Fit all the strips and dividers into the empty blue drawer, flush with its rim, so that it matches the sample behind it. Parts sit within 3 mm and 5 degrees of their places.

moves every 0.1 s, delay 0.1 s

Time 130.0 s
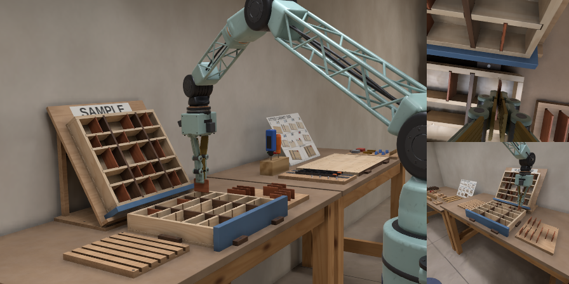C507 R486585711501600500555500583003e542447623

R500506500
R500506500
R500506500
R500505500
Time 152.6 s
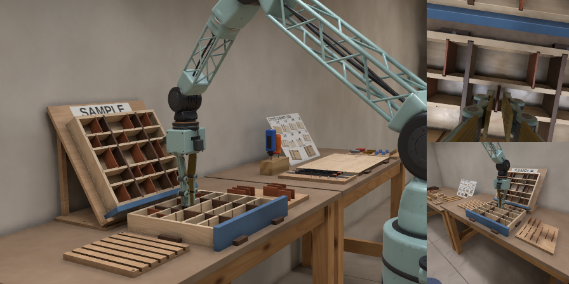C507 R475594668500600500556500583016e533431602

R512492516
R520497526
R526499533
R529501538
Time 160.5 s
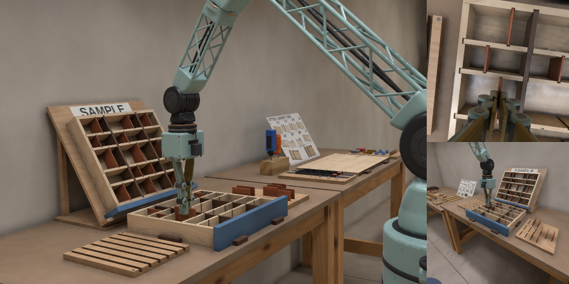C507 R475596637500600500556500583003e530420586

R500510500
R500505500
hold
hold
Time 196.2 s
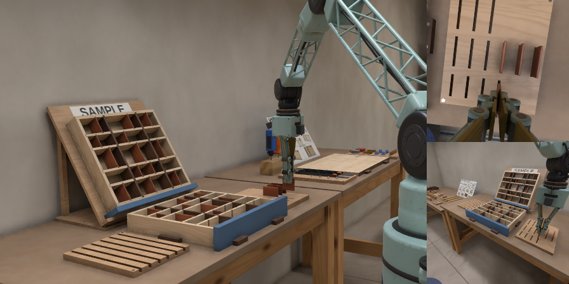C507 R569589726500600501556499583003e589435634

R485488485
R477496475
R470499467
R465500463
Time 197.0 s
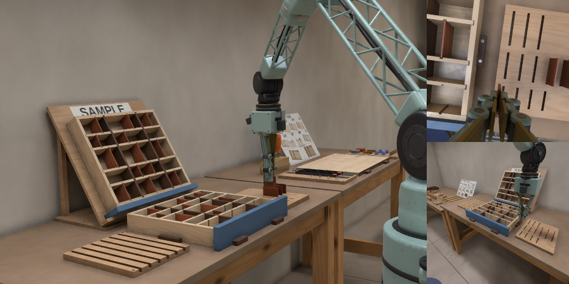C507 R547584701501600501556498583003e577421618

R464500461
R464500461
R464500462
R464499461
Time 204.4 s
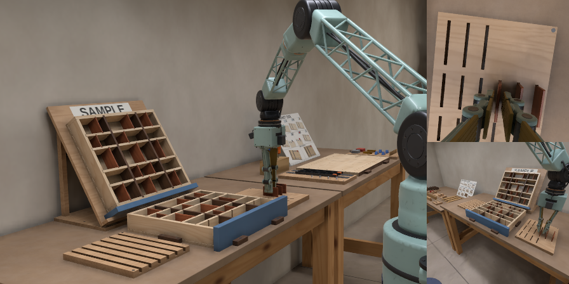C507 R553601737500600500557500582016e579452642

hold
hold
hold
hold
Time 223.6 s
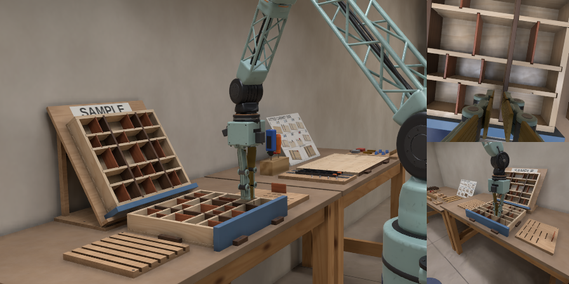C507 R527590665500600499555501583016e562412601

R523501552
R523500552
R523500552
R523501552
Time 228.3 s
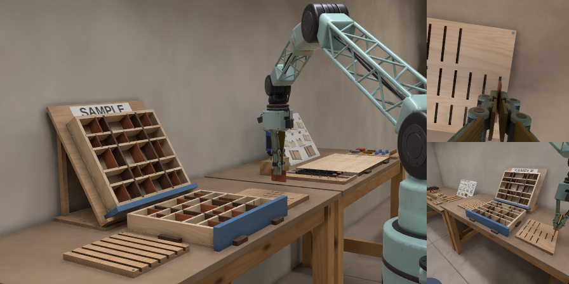C507 R563586751500600500555500583003e586455646

R488495465
R484498455
R482499448
R482499446
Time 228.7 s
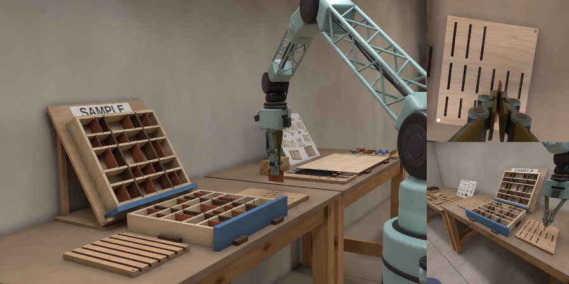C507 R557584735500600502555498583003e584441637

R482499445
R482499446
R482500446
R482500446
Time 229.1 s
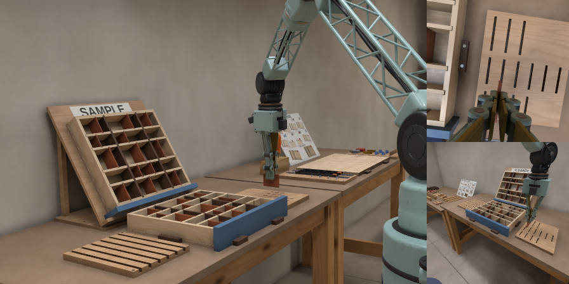C507 R550584711500600502555498583003e579426624

R482499446
R482499448
R483500451
R485500457
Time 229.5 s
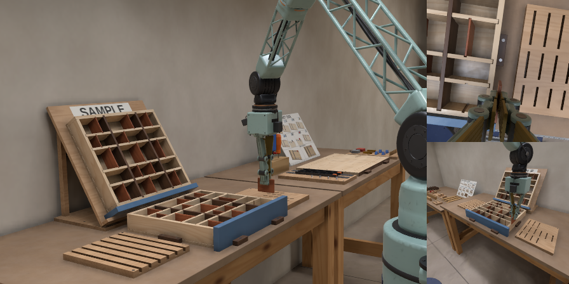C507 R543584688500600502555498583003e574416612

R489501466
R492502476
R495505487
R497505495
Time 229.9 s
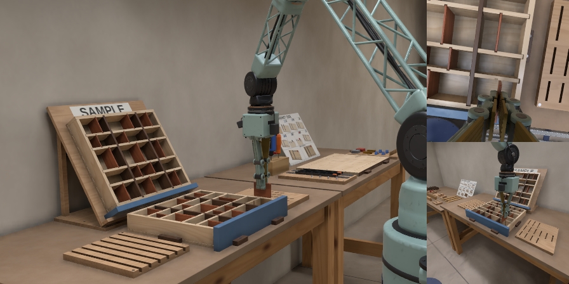C507 R539585674501600501555499583003e571410604

R499505499
R500506500
R500507500
R500507500
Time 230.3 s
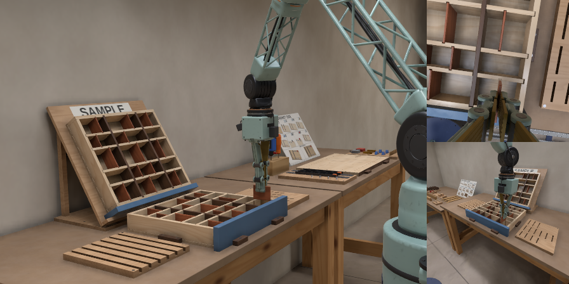C507 R538587674500600500555500583003e570412605

R500506500
R500505500
hold
hold
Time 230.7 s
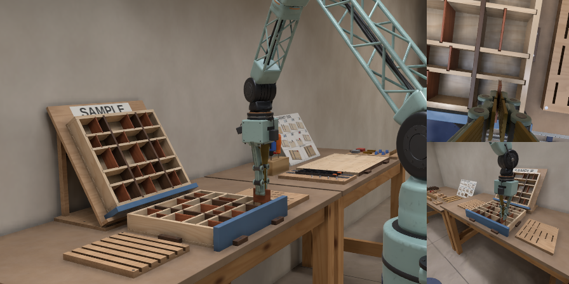C507 R538590674500600500555500583003e570413607

hold
R500504500
R500509500
R500517500
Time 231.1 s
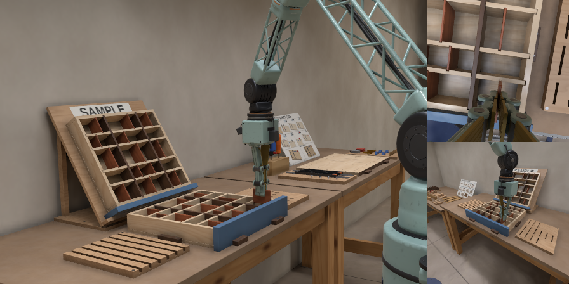C507 R538591674500600500555500583003e569413607

R500522500
R500522501
R500517500
R500509500
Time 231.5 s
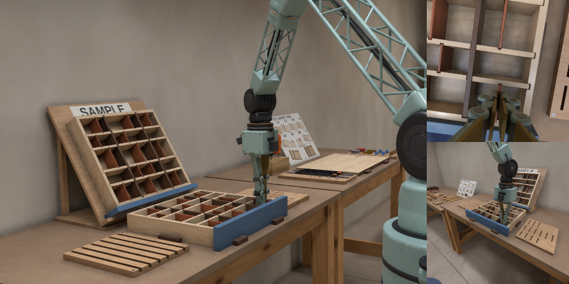C507 R538599674500600499555500583003e567418611

R500506500
R500502500
hold
hold
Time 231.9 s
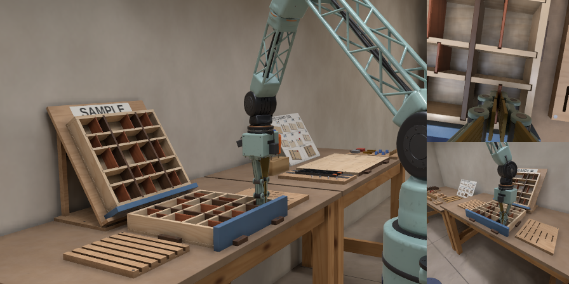C507 R538601674500600500555500583003e567420613

R500502500500500501510
hold
R500502500500500500500
hold
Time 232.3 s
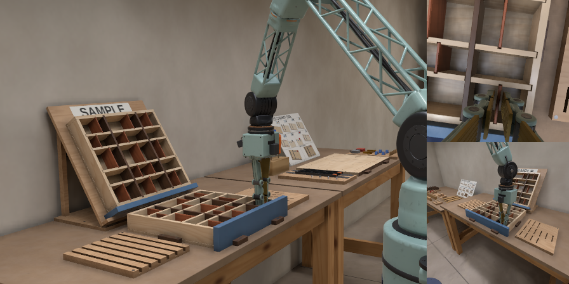C507 R538601674500600500555500583016e567420613

R500498500
R500496500
R500490500
R500480500
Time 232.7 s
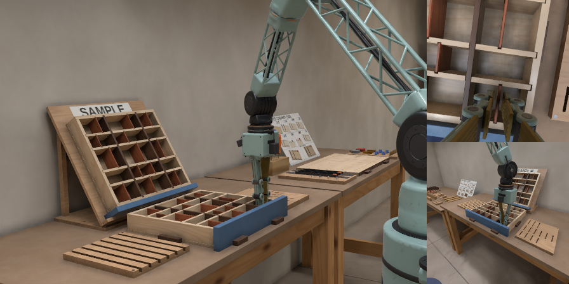C507 R538600674500600500555500583016e567419613

R500467499
R502455499
R506449496500500500540
R512448492499500500540
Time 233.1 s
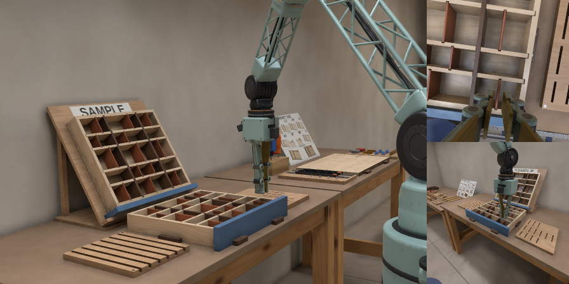C507 R539584674500600501555500583016e571412605

R518453488499500500540
R523462485499500499538
R525475482
R524487482
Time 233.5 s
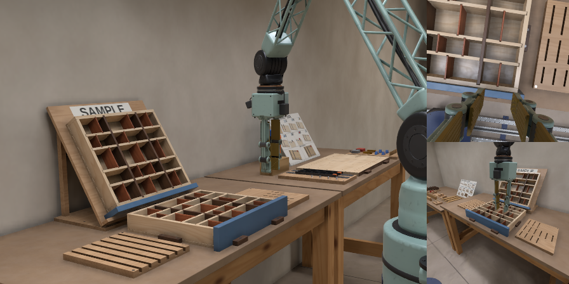C507 R547566668499600501555499583058e579399592

R522495485
R518499488
R512500492
R507501495
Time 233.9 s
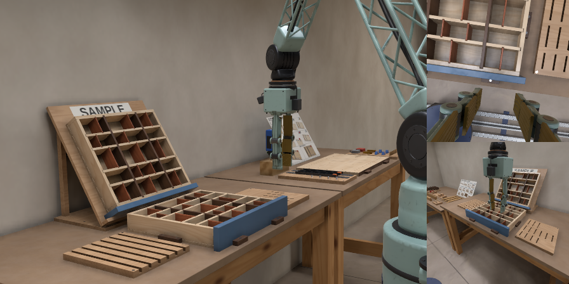C507 R556564662499600501555500583060e585394586

hold
hold
R500500500
hold
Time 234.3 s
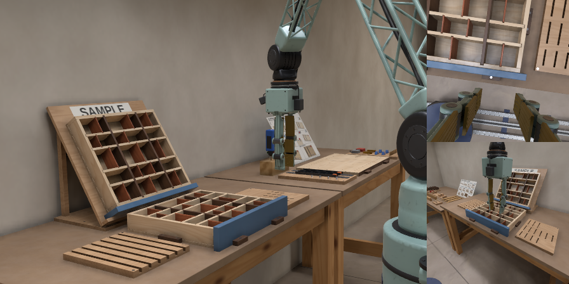C507 R557564661500600500555500583060e586393586

hold
hold
hold
hold
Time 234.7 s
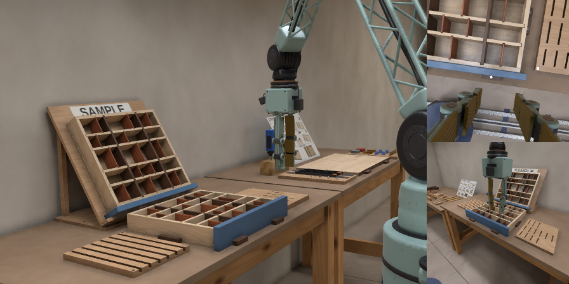C507 R557564661500600500555500583060e586393586

hold
hold
hold
hold
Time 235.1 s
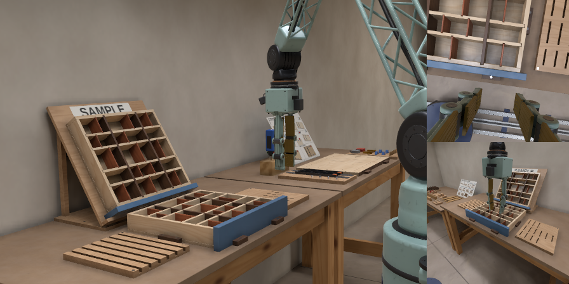C507 R557564661500600500555500583060e586393586

done
